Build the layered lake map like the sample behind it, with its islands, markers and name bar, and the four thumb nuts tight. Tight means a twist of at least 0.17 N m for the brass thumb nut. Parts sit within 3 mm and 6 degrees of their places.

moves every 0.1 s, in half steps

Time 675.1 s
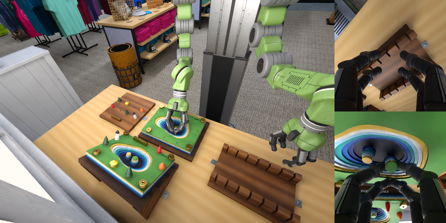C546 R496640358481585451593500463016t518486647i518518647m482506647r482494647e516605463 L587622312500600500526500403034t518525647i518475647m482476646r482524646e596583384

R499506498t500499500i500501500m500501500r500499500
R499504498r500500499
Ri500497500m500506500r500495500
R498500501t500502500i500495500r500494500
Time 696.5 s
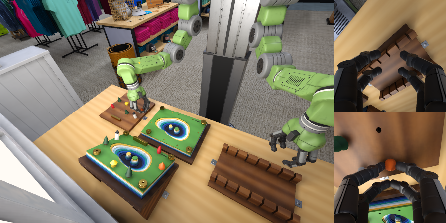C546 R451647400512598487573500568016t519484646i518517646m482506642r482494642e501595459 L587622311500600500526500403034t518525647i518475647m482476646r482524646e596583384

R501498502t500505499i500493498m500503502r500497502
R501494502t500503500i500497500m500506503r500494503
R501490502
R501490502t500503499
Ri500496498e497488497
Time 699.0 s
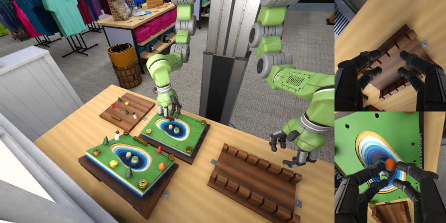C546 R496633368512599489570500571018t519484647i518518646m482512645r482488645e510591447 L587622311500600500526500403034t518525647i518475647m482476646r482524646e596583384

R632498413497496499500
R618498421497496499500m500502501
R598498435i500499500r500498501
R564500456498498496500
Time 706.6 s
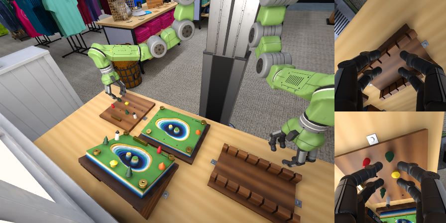C546 R413636424512598487574500568026t519479647i518521647m482521647r482479647e478583459 L587622312500600500526500403034t518525647i518475647m482476646r482524646e596583384

hold
hold
R503500501
Re497490499
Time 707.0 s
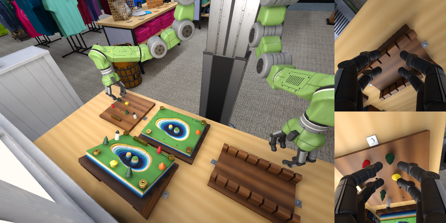C546 R413638424511598487574501568026t519479647i518521647m482521647r482479647e478584459 L587622311500600500526500403034t518525647i518475647m482476646r482524646e596583384

hold
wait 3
R503498501
hold
R503498501
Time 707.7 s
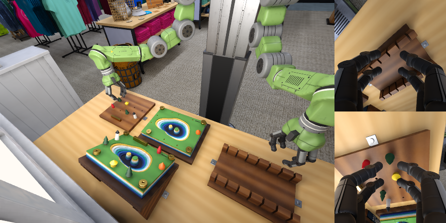C546 R413638424511598487574501568026t519479647i518521647m482521647r482479647e478584459 L587622311500600500526500403034t518525647i518475647m482476646r482524646e596583384

hold
hold
R503502501
R503508501
R503516501
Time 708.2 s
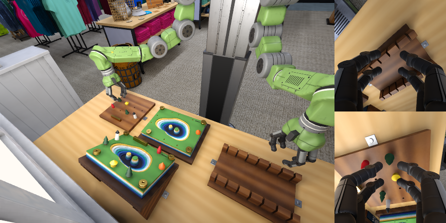C546 R414639424511598487574501568026t519479647i518521647m482521647r482479647e478584459 L587622311500600500526500403034t518525647i518475647m482476646r482524646e596583384

R500520500
R500522500
R503522501500500500500t500503500i500497500m500497500r500503500
R503514501t500505500i500494500m500495500r500506500
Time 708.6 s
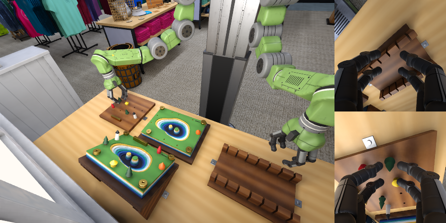C546 R414644424512598487574500568023t519481647i518520647m482519647r482480647e478586459 L587622311500600500526500403034t518525647i518475647m482476646r482524646e596583384

R501508502t500505500m500495500
Rt500505500i500494500m500495500r500506500
Rt500505499i500493498m500493498r500507498
R503498501t500514494i500480491m500480491r500520491
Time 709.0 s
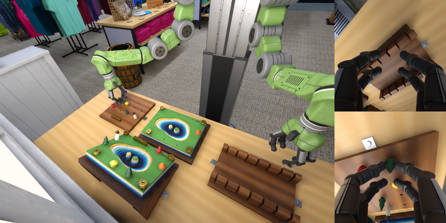C546 R413645424511598487574500568012t519486647i518514647m482512646r482488646e478586459 L587622311500600500526500403034t518525647i518475647m482476646r482524646e596583384

Rt500522488i500469482m500470483r500530482
Rt500519491i500474486m500479489r500521488
Rt500516493i500477489m500485493r500515493
Rt500515494i500478490m500486494r500514494
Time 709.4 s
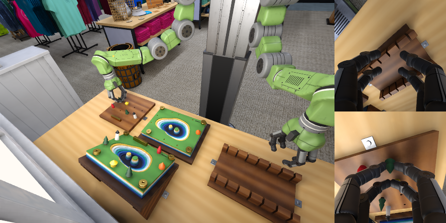C546 R414645424511598487574500568009t519488646i518512646m482505643r482495643e478586459 L587622311500600500526500403034t518525647i518475647m482476646r482524646e596583384

R501496502t500514494i500479490m500487494r500513494
R501492502t500512495i500481492m500489495r500511495
R501490502t500510496i500485494m500493497r500508497
R503492501t500507497i500488495m500496498r500504498
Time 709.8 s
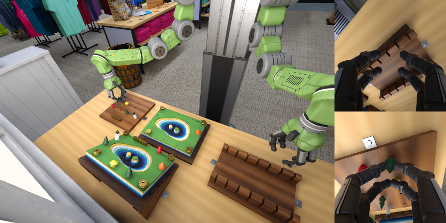C546 R413643424511598487574500568010t519487646i518513646m482506643r482494644e478586459 L587622311500600500526500403034t518525647i518475647m482476646r482524646e596583384

R503494501t500506498i500491497m500498500r500502499
Rt500504499i500493498m500500501r500500499
R501496502i500494498m500501500r500499500
Rt500503499i500495499m500502501r500498501
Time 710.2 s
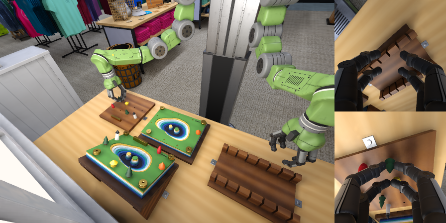C546 R414643424511598487574500568011t519486647i518513646m482507644r482493644e478586459 L587622311500600500526500403034t518525647i518475647m482476646r482524646e596583384

Ri500497499m500503501
Rt500502499i500498499m500504501r500497501
R503494501r500497501
R503488501t500501499i500498499r500497501
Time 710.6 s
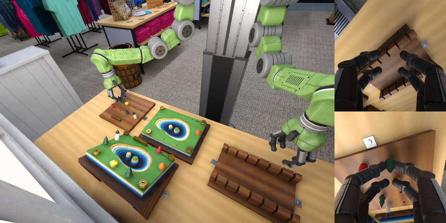C546 R414642424511598487574500568012t519486647i518514647m482511645r482490645e478585459 L587622311500600500526500403034t518525647i518475647m482476646r482524646e596583384

R501480502t500502499i500496499r500499500
R501470502t500505498i500492497m500495498r500505498
R503460501t500509497i500487495m500490496r500510496
R506458495500502500500t500511496i500485494m500488495r500512495
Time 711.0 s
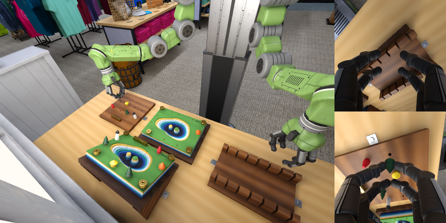C546 R414635423511599487574501568010t519487646i518513646m482507644r482494644e478583459 L587622311500600500526500403034t518525647i518475647m482476646r482524646e596583384

R520462480500506500500t500510496m500492497r500508497
R539470459499510498500t500507497i500489496m500496499r500504499
R566482431501516497500t500505498i500492497m500499500r500501500
R587494406502522499500t500504499i500494498m500501501r500499501
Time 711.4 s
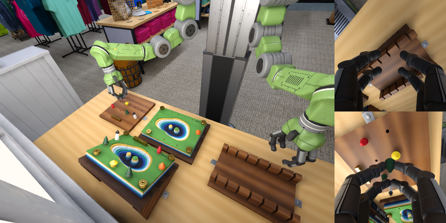C546 R424630412510599486580500560010t519487646i518513646m482507644r482494644e483583457 L587622312500600500526500403034t518525647i518475647m482476646r482524646e596583384

R599500393500528500500t500503499i500496499m500502501r500498501
R602500389497528499500t500502499i500497499m500503501r500497501
R604498388499528498500m500503501r500497501
R604498390499528498500t500502499i500498499m500503501r500497501
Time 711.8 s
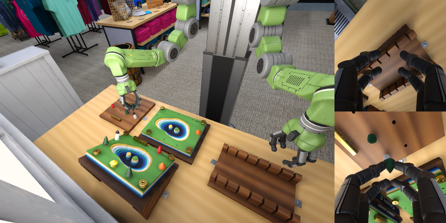C546 R445630388507599485591500542012t519486647i518514647m482510645r482491645e493588451 L587622311500600500526500403034t518525647i518475647m482476646r482524646e596583384

R604498388497528499500t500501499
R602500389497528499500t500502499
R602498389497528499500t500503499i500495498m500499499r500501499
R604498388499528498500t500506498i500491497m500495498r500505498
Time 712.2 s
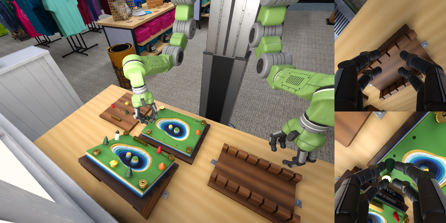C546 R467630364504599484597500523012t519486646i518514646m482510645r482490645e499590442 L587622311500600500526500403034t518525647i518475647m482476646r482524646e596583384

R602498389499528498500t500508497i500488495m500491496r500509496
R602498389497528499500t500509496i500487495
R599498393497528499500t500508497i500488496
R590496401497526499500t500507498i500490497m500497499r500503499
